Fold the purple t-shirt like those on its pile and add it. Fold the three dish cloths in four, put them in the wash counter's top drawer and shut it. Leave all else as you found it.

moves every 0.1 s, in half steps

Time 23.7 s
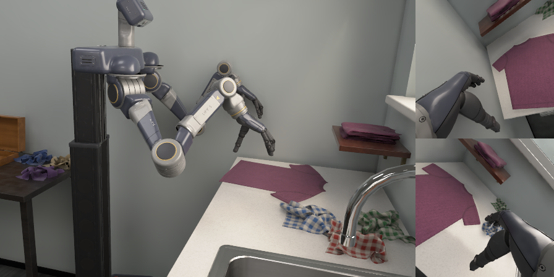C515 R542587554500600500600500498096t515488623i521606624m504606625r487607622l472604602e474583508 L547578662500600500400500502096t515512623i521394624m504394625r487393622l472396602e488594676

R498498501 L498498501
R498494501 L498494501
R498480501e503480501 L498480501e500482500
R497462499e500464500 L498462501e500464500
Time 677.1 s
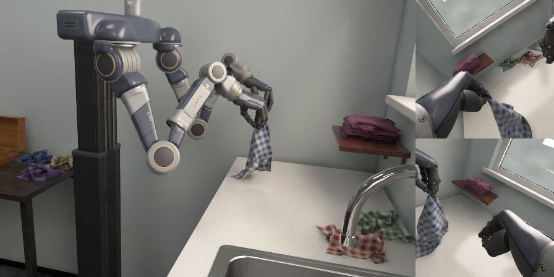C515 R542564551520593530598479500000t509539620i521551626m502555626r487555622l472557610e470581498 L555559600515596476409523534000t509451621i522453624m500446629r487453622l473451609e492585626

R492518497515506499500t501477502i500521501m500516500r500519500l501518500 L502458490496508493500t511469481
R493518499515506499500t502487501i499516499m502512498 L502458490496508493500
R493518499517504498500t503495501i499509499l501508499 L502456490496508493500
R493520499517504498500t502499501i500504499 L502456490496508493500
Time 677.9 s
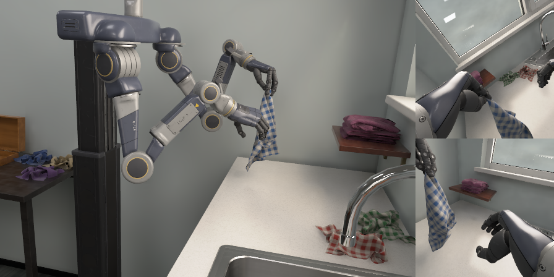C515 R540572551524584549597479487042t513518623i521574626m504575625r487574622l472577609e451590505 L558541595522592469417535543000t508450621i522454624m500445629r487453622l473451609e507576628

R496512500513504498500 L499470494497506495500
R496508500t501501500 L500480496498504496500
R497504499503500501500 L499490498
R497500499502500499500t501501501 L497496499
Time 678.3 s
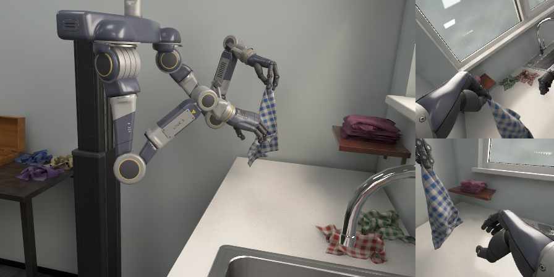C515 R540574551525580554597480485041t514518623i521574626m504575625r487574622l472577609e446591507 L558536594524591467419538545000t508450621i522454624m500445629r487453622l473451609e510574629

Rt501501501
hold
hold
hold
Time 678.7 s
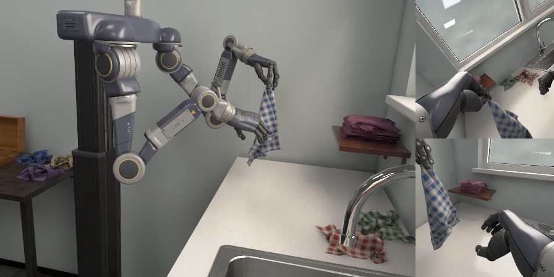C515 R540574551526580554597479484040t515519624i521574626m504575625r487574622l472577609e445591508 L558536594524591467419538545000t508450621i522454624m500445629r487453622l473451609e510574629

hold
hold
hold
hold
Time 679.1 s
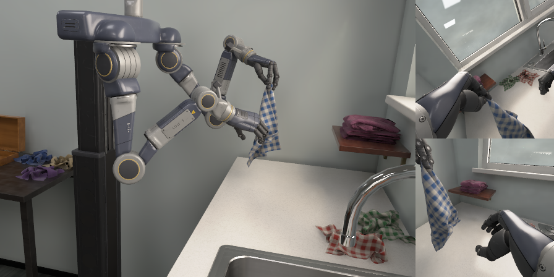C515 R540574551526580554597479484040t515519624i521574626m504575625r487574622l472577609e446591508 L558536594524591467419538545000t508450621i522454624m500445629r487453622l473451609e510574629

hold
hold
hold
hold
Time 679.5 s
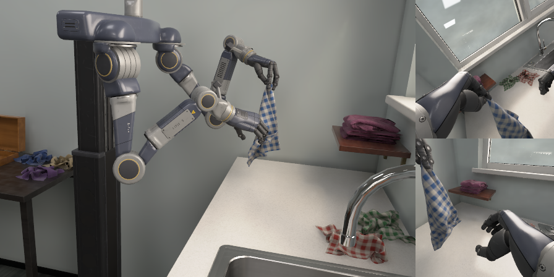C515 R540574551526580554597479484040t515519624i521574626m504575625r487574622l472577609e446591508 L558536594524591467419538545000t508450621i522454624m500445629r487453622l473451609e510574629

hold
hold
hold
hold
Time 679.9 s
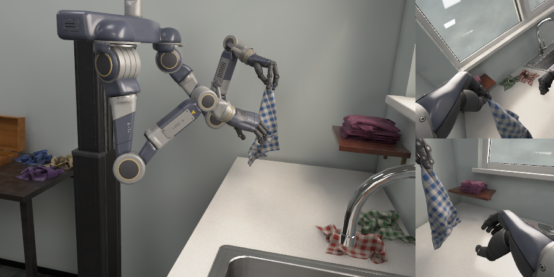C515 R540574551526580554597479484040t515519624i521574626m504575625r487574622l472577609e446591508 L558536594524591467419538545000t508450621i522454624m500445629r487453622l473451609e510574629

hold
hold
hold
hold
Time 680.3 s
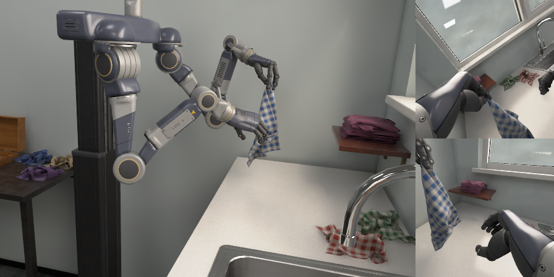C515 R540574551526580554597479484040t515519624i521574626m504575625r487574622l472577609e446591508 L558536594524591467419538545000t508450621i522454624m500445629r487453622l473451609e510574629

hold
hold
hold
hold
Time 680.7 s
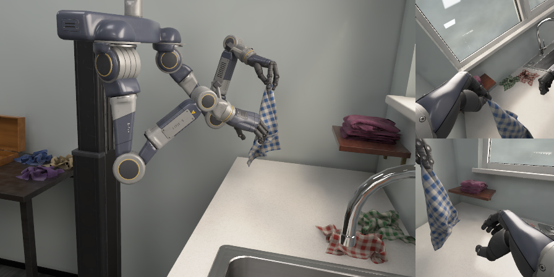C515 R540574551526580554597479484040t515519624i521574626m504575625r487574622l472577609e446591508 L558536594524591467419538545000t508450621i522454624m500445629r487453622l473451609e510574629

hold
hold
hold
hold
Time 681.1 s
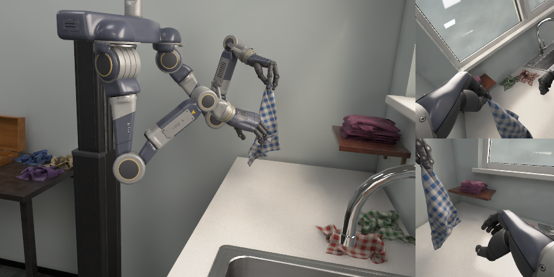C515 R540574551526580554597479484040t515519624i521574626m504575625r487574622l472577609e446591508 L558536594524591467419538545000t508450621i522454624m500445629r487453622l473451609e510574629

hold
hold
hold
R498500501t500501500i500498499r500498500l500497500 L497498499500502500500
R498502501501500502500t501508499i499495499m500498500 L498498501502506499500
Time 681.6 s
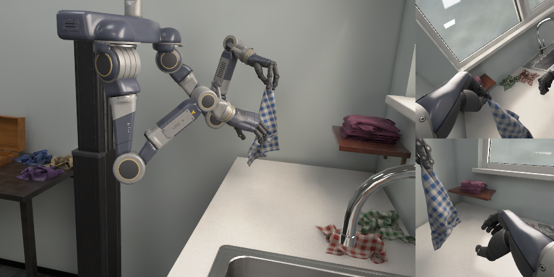C515 R540574551526580554597479484040t515520624i521573626m504575625r487574622l472576609e446591508 L558536594524591467419537546000t508450621i522454624m500445629r487453622l473451609e510574629

R501504502504498503500t500503500i500498500m500497500 L499500503502512499500
R502506504t500506499i500497500m500498500 L499498503501516502500e504494518
R504508503504496503500t501512497i500493499m500496499 L497498504501520502500e504490531
R503510505506496504500t500498500i500501500m500499500 L498498505502524499500e504490536
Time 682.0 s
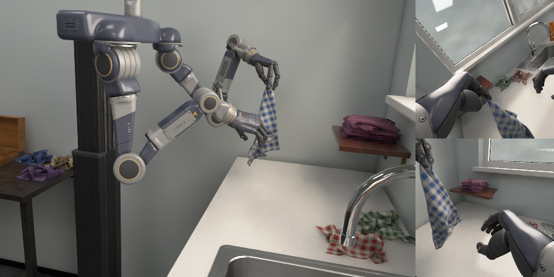C515 R540575552523579556597482486027t515528623i521568625m504572625r487572622l472574609e446591507 L558536595519592465425536555000t508450621i522454624m500445629r487453622l473451609e511572632

R504508505506496504500 L498498505500526500500e503488534
R504510505504496505500t499492502 L499498503501526502500e503484534
R504510505504496505500 L499498503503526501500e504482536
R504510505506496504500 L497498504503526501500e505482533
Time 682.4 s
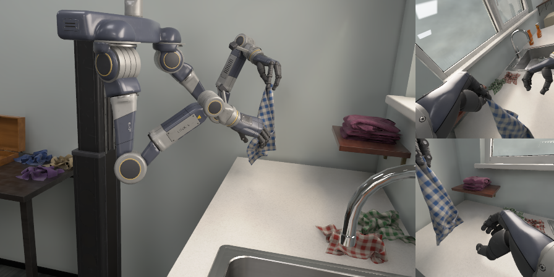C515 R542578553519578560598486488034t515523624i521571625m504571625r487572622l472574609e447591507 L558536596511592464437535569000t508450621i522454624m500445629r487453622l473451609e511569640

R504508505506496504500 L497498504501526502500e505482533
R503508505506496504500 L499498503501526502500e504480531
R503510505506496504500 L500498504501526502500e506478530
R504510505506496504500 L499498503501526502500e506478530
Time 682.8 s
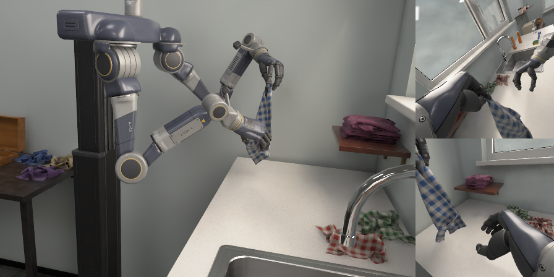C515 R543580555514575564599489491034t515522625i521571625m504571625r487572622l472574609e448590506 L558536597503593463451533581000t508450621i522455624m500445629r487453622l473451609e512565647

R504510505506496504500 L499500503502526499500e507476528
R504510505504496505500 L499498503502526499500e506474526
R504510503504494505500 L496498502501526502500e508472525
R504508503505496502500 L497498504501524502500e510470524
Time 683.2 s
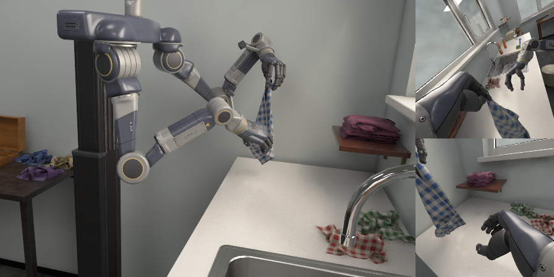C515 R544582556509573568600493494034t515522625i521571625m504571625r487572622l472574609e449590505 L558536598495593465468532589000t507449620i521456624m500444629r487453622l473451609e514559653

R502508504505496502500 L499498503503522501500i497518490
R502506504504496503500 L498498501502518499500e508476512
R501504502504498503500 L497498499500512500500
R498502501 L496500500501508502500e501488511
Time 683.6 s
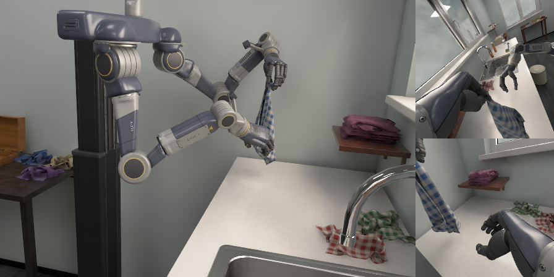C515 R545584557506571570600495496034t515522625i521571625m504571625r487572622l472574609e450590505 L559536598490594466480531593000t507449620i521455624m500444629r487453622l473451609e515555656

L496500500e502490508
L497498499
hold
hold
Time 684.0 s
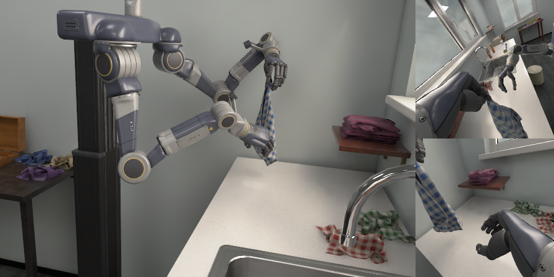C515 R545584557506571570600495496034t515522625i521571625m504571625r487572622l472574609e450590505 L558536599488594467482531594000t507449620i521455624m500444629r487453622l473451609e515554657

hold
hold
hold
hold
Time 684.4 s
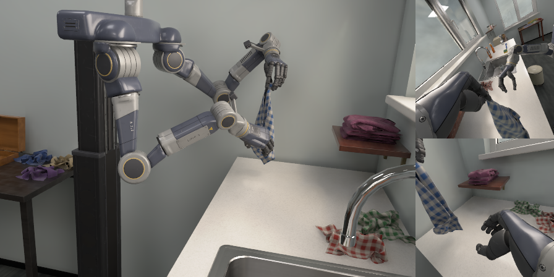C515 R545584557506571570600495496034t515522625i521571625m504571625r487572622l472574609e450590505 L558536598488594467482531593000t507449620i521455624m500444629r487453622l473451609e515554657

hold
hold
hold
hold
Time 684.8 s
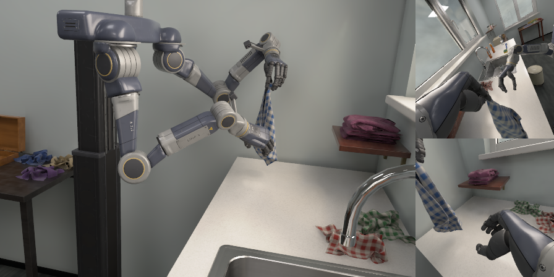C515 R545584557506571570600495496034t515522625i521571625m504571625r487572622l472574609e450590505 L558536598488594467482531593000t507449620i521455624m500444629r487453622l473451609e515554657

hold
hold
hold
hold
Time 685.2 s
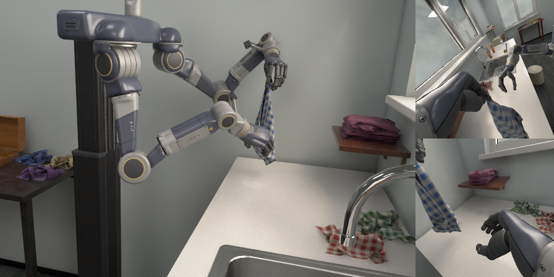C515 R545584557506571570600495496034t515522625i521571625m504571625r487572622l472574609e450590505 L558536598488594467482531593000t507449620i521455624m500444629r487453622l473451609e515554657

hold
hold
hold
hold
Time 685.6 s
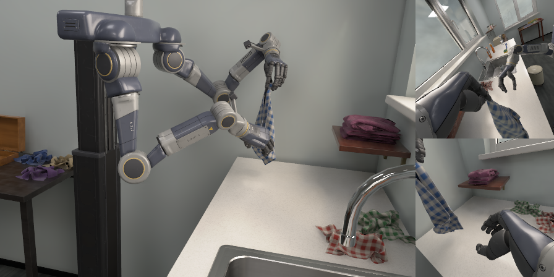C515 R545584557506571570600495496034t515522625i521571625m504571625r487572622l472574609e450590505 L558536598488594467482531593000t507449620i521455624m500444629r487453622l473451609e515554657

hold
hold
hold
hold
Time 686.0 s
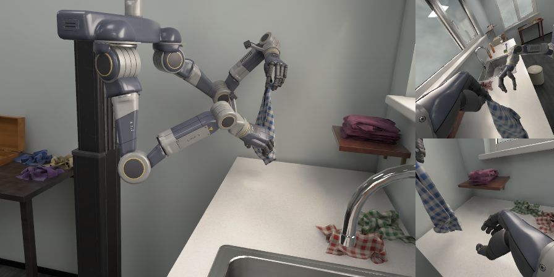C515 R545584557506571570600495496034t515522625i521571625m504571625r487572622l472574609e450590505 L558536598488594467482531593000t507449620i521455624m500444629r487453622l473451609e515554657

hold
hold
hold
hold
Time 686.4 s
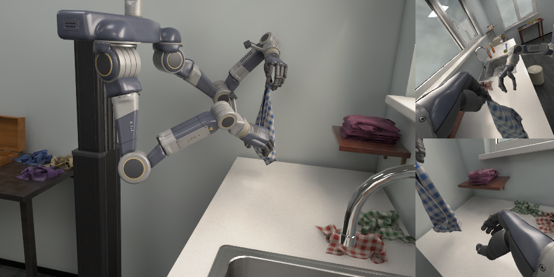C515 R545584557506571570600495496034t515522625i521571625m504571625r487572622l472574609e450590505 L558536598488594467482531593000t507449620i521455624m500444629r487453622l473451609e515554657

hold
hold
hold
hold
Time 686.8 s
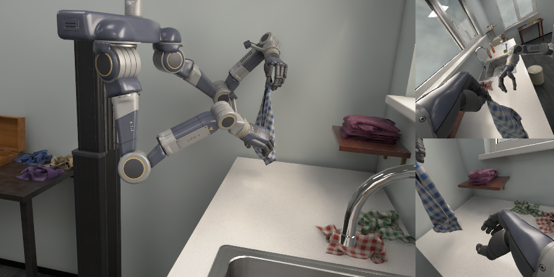C515 R545584557506571570600495496034t515522625i521571625m504571625r487572622l472574609e450590505 L558536598488594467482531593000t507449620i521455624m500444629r487453622l473451609e515554657

hold
hold
hold
hold
R499502503503500501500
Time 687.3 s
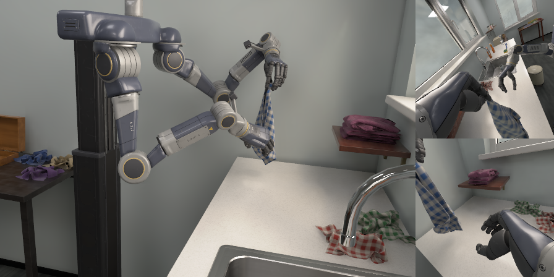C515 R545584557506571571600495496034t515522625i521571625m504571625r487572622l472574609e450590505 L558536598488594467482531593000t507449620i521455624m500444629r487453622l473451609e515554657

R503504510504502503500
R507506519507504505500
R509508527512504507500e513496494
R510510530513504509500
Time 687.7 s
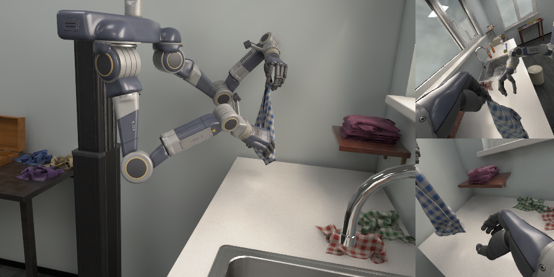C515 R547586562505566575600500493034t515522625i521571625m504571625r487572622l472574609e452589504 L558536598488594467482531593000t507449620i521455624m500444629r487453622l473451609e515554657

R511512532513504509500
R510512535515506508500
R510510535515506508500
R510510535512504507500
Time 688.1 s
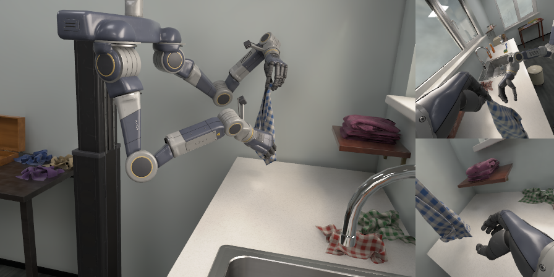C515 R550588571503558582599508490034t515522625i521571625m504571625r487572622l472574609e454589505 L558536598488594467482531593000t507449620i521455624m500444629r487453622l473451609e515554657

R510508535510504506500
R509508536507502505500
R509508536504502505500
R510506533504500503500
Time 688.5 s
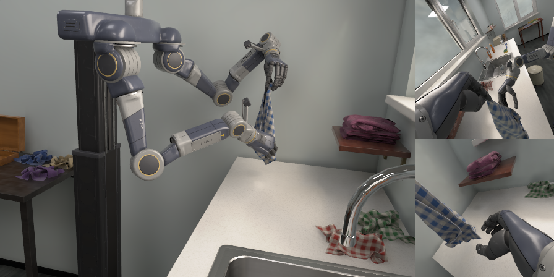C515 R553590579502554584599513489034t515522625i521571625m504571625r487572622l472574609e458588506 L558536598488594467482531593000t507449620i521455624m500444629r487453622l473451609e515554657

R509504531504500503500
R504502522
R502502513
R498500505
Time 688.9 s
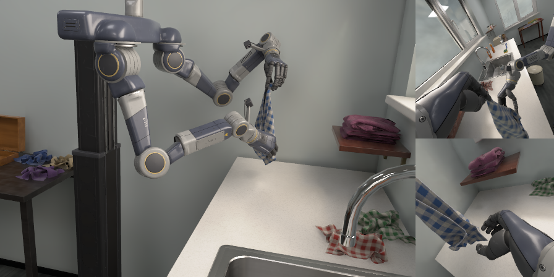C515 R555591583501553585598514490034t515522625i521571625m504571625r487572622l472574609e462587507 L559536599488594467482531593000t507449620i521455624m500444629r487453622l473451609e515554657

R498498501502500499500
hold
hold
Rt500505500i500496500m500496500r500495500l500496500
Rt500506500i500495500m500495500r500494500l500495500
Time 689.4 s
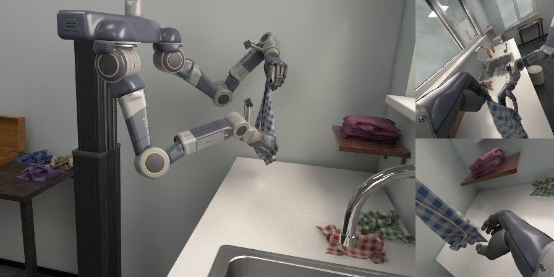C515 R555591584502552585599514490032t515523625i521571625m504570625r487571622l472573609e462587507 L558536598488594467482531593000t507449620i521455624m500444629r487453622l473451609e515554657

Rt500506500i500495500m500495500r500494500l500495500
Rt500505500i500495500m500495500r500494500l500495500
Rt500504500i500495500m500495500r500494500l500495500
Rt500504500i500495500m500495500r500494500l500494500
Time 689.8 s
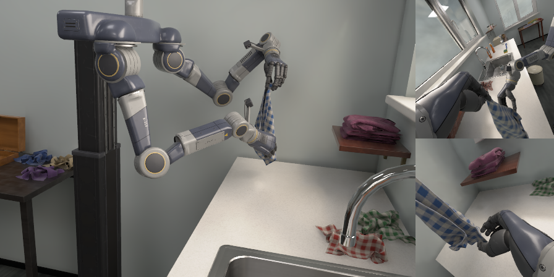C515 R555591584502552585599514490018t515531625i521564625m504564625r487563622l472566609e462587507 L558536599488594467482531593000t507449620i521455624m500444629r487453622l473451609e515554657

Rt500505500i500495500m500495500r500494500l500494500
Rt500505500i500495500m500495500r500494500l501494500
Rt500505500i500495500m500495500r500494500l501494500
Rt500505500i500495500m500495500r500494499l500494500
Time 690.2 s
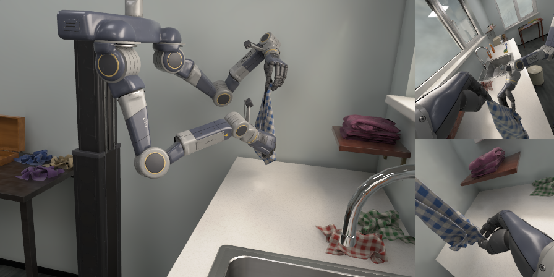C515 R555591584502552585599514490006t515536625i521558626m504557625r487555622l473559609e462587507 L558536599488594467482531593000t507449620i521455624m500444629r487453622l473451609e515554657

Rt500505500i500495500m500495500l500494500
Rt500505500i500494500m500495500
Rt500506500i500494500m500495500r500495500l500494500
Rt500506499i500493498m500495500
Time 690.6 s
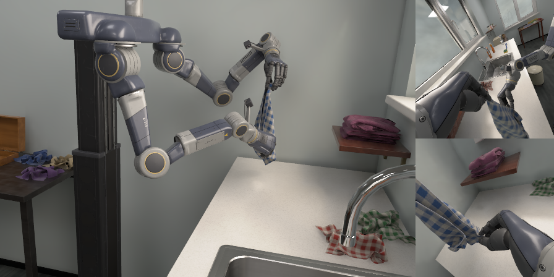C515 R555591584502552585599514490000t515540625i522553627m504551626r487550621l472552610e462587507 L558536599488594467482531593000t507449620i521455624m500444629r487453622l473451609e515554657

Rt500507499i499495499m500497500
Rt502519493i498489496m501495497
Rt504534484i497481492m501491495
Rt506543475i497474487m501488493
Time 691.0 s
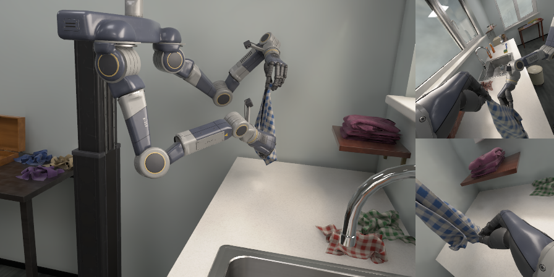C515 R555591584502552585599514490000t514542625i521551626m504550626r487547621l472549610e462587507 L558536599488594467482531593000t507449620i521455624m500444629r487453622l473451609e515554657

hold
R496498497
hold
hold
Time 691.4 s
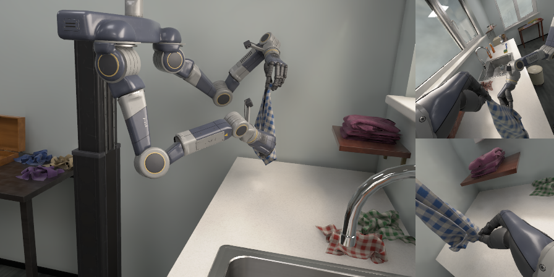C515 R555591583502552585599514490000t516544625i523551626m508550626r487547621l472549610e462587507 L558536599488594467482531593000t507449620i521455624m500444629r487453622l473451609e515554657

hold
R497496499
hold
R496496497
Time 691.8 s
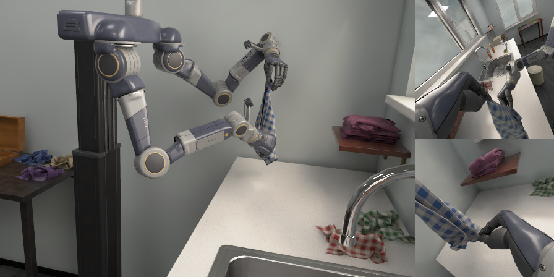C515 R555590584502552585599514490000t516544625i523551626m508550626r487547621l472549610e462587507 L558536599488594467482531593000t507449620i521455624m500444629r487453622l473451609e515554657

hold
R496498497500502500500
R497498499
hold
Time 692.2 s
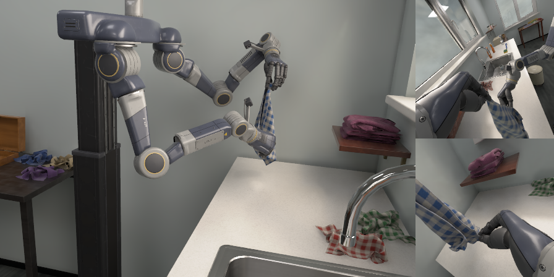C515 R555590583502552585598514489000t516544625i523551626m508550626r487547621l472549610e461587507 L558536599488594467482531593000t507449620i521455624m500444629r487453622l473451609e515554657

hold
hold
hold
R497496495497500499500
